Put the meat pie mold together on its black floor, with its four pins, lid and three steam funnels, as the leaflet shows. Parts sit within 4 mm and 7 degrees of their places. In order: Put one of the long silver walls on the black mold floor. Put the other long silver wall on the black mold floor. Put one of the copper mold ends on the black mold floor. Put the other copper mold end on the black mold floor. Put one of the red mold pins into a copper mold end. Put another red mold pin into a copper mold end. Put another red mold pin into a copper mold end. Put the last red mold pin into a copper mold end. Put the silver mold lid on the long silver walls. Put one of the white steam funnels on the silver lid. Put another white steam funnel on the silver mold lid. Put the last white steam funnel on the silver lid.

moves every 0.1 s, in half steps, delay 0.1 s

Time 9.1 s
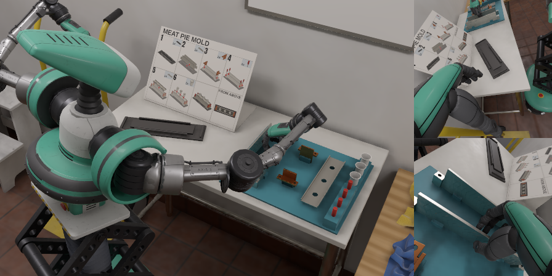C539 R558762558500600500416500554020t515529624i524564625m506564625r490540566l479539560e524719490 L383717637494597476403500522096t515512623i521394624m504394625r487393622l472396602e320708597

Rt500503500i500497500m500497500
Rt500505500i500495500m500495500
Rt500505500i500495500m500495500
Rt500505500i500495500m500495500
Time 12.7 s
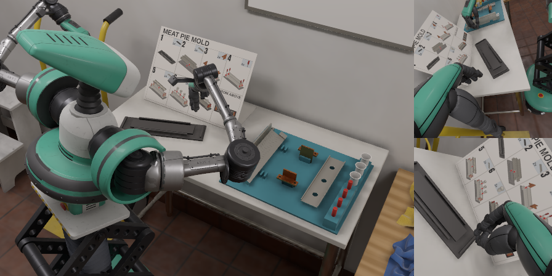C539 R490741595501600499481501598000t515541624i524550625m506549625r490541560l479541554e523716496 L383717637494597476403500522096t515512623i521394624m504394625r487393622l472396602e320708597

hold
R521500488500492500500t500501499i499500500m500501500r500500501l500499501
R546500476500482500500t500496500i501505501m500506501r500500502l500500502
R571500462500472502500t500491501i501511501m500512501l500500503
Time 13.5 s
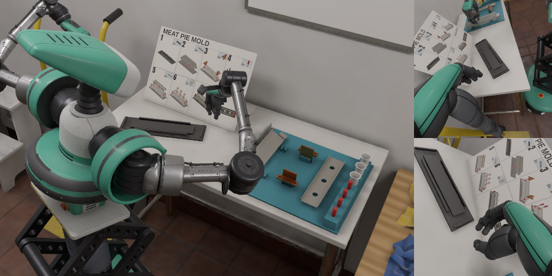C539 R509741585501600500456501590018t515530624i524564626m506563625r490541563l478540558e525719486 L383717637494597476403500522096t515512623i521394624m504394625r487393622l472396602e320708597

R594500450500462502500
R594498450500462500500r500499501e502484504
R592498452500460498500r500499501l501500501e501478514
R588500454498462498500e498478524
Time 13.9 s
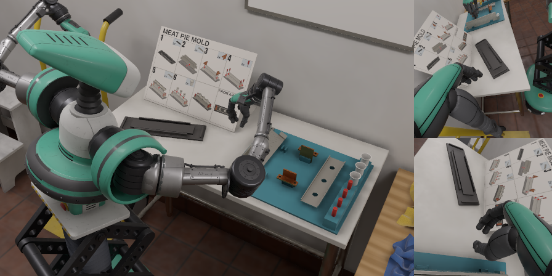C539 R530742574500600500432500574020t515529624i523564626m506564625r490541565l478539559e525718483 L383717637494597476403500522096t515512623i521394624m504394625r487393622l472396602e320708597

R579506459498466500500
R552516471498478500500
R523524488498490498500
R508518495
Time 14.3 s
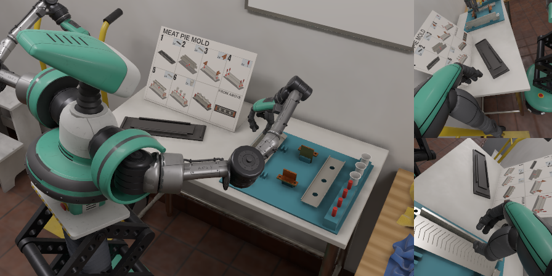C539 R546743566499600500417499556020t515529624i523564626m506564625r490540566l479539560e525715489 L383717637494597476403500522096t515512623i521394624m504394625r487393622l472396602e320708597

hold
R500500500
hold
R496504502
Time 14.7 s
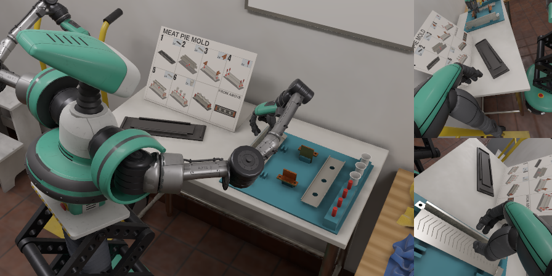C539 R547745565500600499416501555020t515529624i523564626m506564625r490540566l479539560e525715489 L383717637494597476403500522096t515512623i521394624m504394625r487393622l472396602e320708597

R485518509
R473534516
R474544518
R479550514502500500500
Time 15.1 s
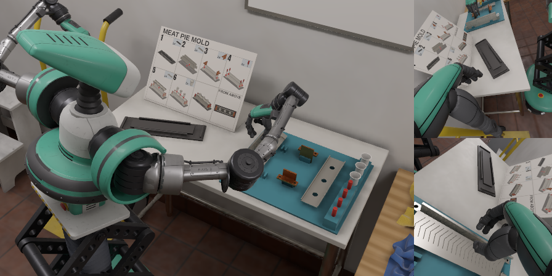C539 R543751568500600499416501555020t515529624i523564626m506564625r490540566l479539560e524717489 L383717637494597476403500522096t515512623i521394624m504394625r487393622l472396602e320708597

R489550507
R498542500
R500524498
hold
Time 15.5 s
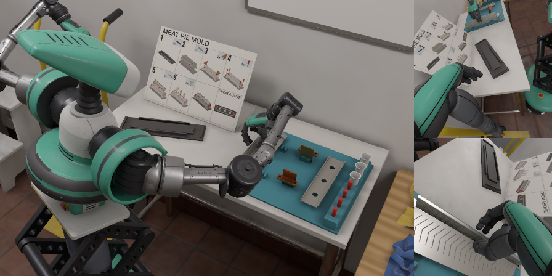C539 R541760569501600500416500555020t515529624i523564626m506564625r490540566l479539560e523723488 L383717637494597476403500522096t515512623i521394624m504394625r487393622l472396602e320708597

hold
Rt500503500i500496500m500497500
Rt500505500i500494500m500495500
Rt500505500i500494500m500495500
Rt500505500i500494500m500495500
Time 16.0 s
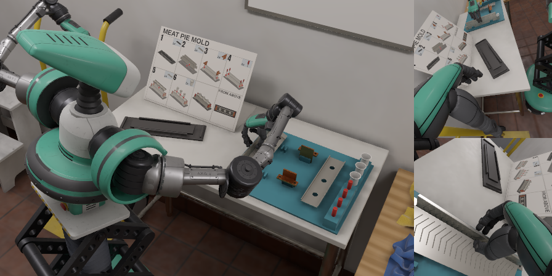C539 R541761569501600500416500555015t515531624i524561626m506562625r490540566l479539560e523723488 L383717637494597476403500522096t515512623i521394624m504394625r487393622l472396602e320708597

Rt500505500i500494500m500495500
Rt500499500i500494500m500495500
Ri500494500m500495500
Rt500503499i500498499m500499499
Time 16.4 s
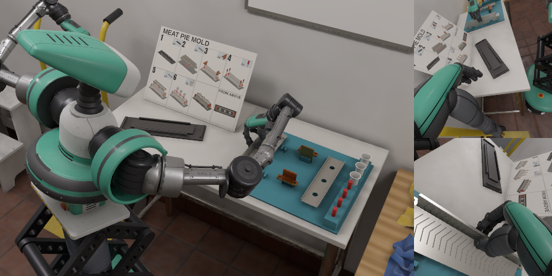C539 R541761569501600500416500555005t515534625i524554626m506555626r490540566l479539560e523723488 L383717637494597476403500522096t515512623i521394624m504394625r487393622l472396602e320708597

Rt501512497i499496498m500497498r500500499l500500499
R500494500t502522493i498492496m499493496r500500497l500500497
R500486500t503529488i496487494m499489494
R500478502i496485493m499488494r500500497l501500497
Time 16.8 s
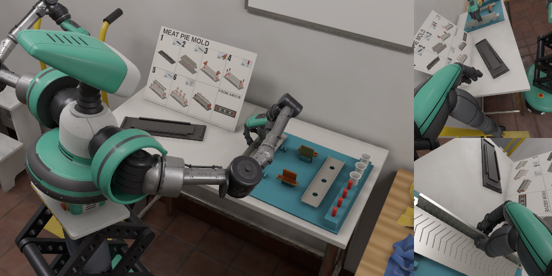C539 R541761569501600500416501555001t515537624i524552625m506553624r490540564l479539559e523723488 L383717637494597476403500522096t515512623i521394624m504394625r487393622l472396602e320708597

R498472500t503527488m499488493r500500497l501501498e504482502
R498468500l501501498
R500462500r500500497l500500498
R500460500
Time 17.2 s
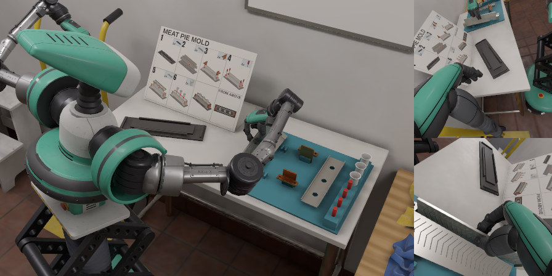C539 R541756569501600500416500554000t516538624i523552625m509552624r491540561l479540556e524720488 L383717637494597476403500522096t515512623i521394624m504394625r487393622l472396602e320708597

R500462500r499500497l500500498
R498478498
R498492498
R500498500i497486494r500501499l500501498
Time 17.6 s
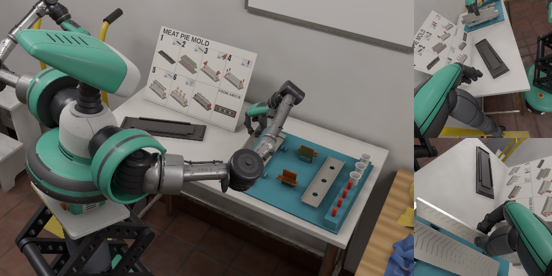C539 R541749569501600500416500555000t516537624i523551625m509552624r490540558l479540553e524718489 L383717637494597476403500522096t515512623i521394624m504394625r487393622l472396602e320708597

hold
R496498500500502500500t502526489i496488495
R476496504500508500500t502523491i495492497m496490495r500501499l500501499
R453496508500516500500t503521492i496493497m496491495
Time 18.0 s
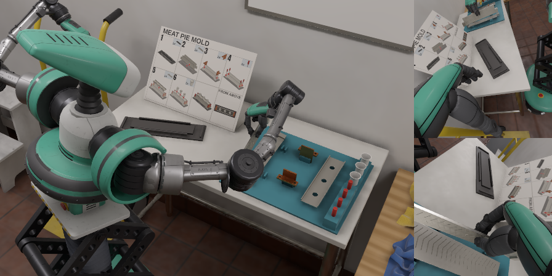C539 R541749569500600500416500555000t516537624i526550625m509552624r490541557l478541551e524718488 L383717637494597476403500522096t515512623i521394624m504394625r487393622l472396602e320708597

R427498510500526500500t503519493r500502499
R407498514500534502500t503517494m500493496
R399498517500536502500t502516494m501494497e502510458
R397498519500538502500i498492496
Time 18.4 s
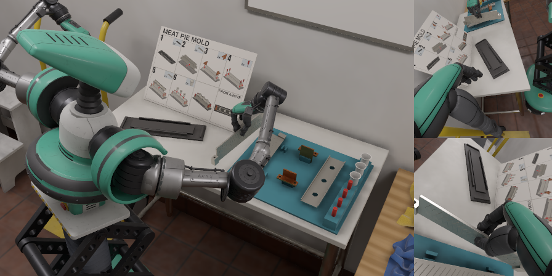C539 R526749572500600500428500569000t515537624i523552626m505552624r490543556l478542551e525722481 L383717637494597476403500522096t515512623i521394624m504394625r487393622l472396602e320708597

R398498523500538502500t502515494m500494497
R400496529502538500500t501515495
R405496536502538500500i499492497
R409496542502538502500
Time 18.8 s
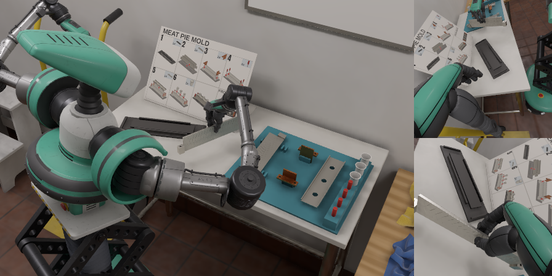C539 R507749576499600500447500585000t516537624i523552625m507552624r490543556l478542551e525723477 L383717637494597476403500522096t515512623i521394624m504394625r487393622l472396602e320708597

R414498548500538502500i499493498
R417498556500538502500
R421498561502538500500
R424498567502538500500
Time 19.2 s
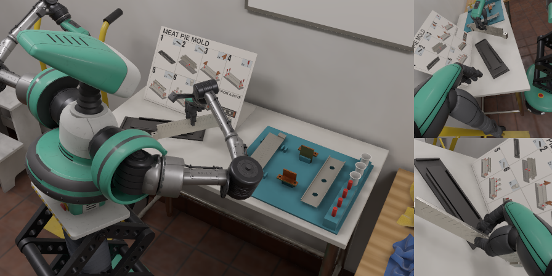C539 R485749587499600501476499597000t515537625i524552626m506553624r490543556l478542551e524722488 L383717637494597476403500522096t515512623i521394624m504394625r487393622l472396602e320708597

R426498571502538500500e468486595
R428498573502538500500
R432500568500536500500
R441506559500530500500
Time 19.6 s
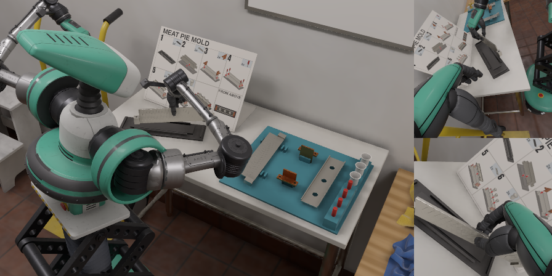C539 R469749602498600502503498600000t515537625i524552626m506553624r490543556l478542551e517720509 L383717637494597476403500522096t515512623i521394624m504394625r487393622l472396602e320708597

R463516539502520500500
R483524518502510500500
R498516504
hold
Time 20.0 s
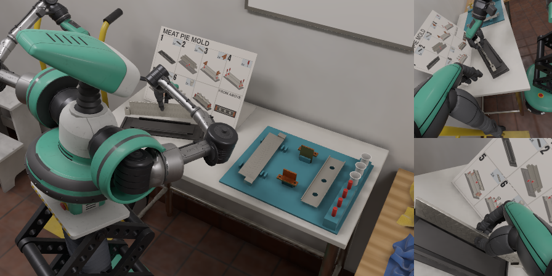C539 R460752612499600502519498598000t515537625i524552626m506553624r490543556l478542551e509721520 L383717637494597476403500522096t515512623i521394624m504394625r487393622l472396602e320708597

hold
hold
R502504498500502502500
R506510495502502504500
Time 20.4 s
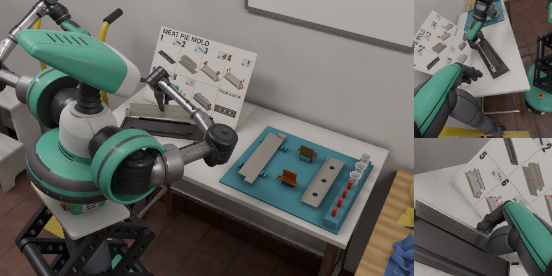C539 R460753612498600503519498598000t515537625i524552626m506553624r490543556l478542551e509721520 L383717637494597476403500522096t515512623i521394624m504394625r487393622l472396602e320708597

R508514495
R508512495502500504500
R504510498
R502508500
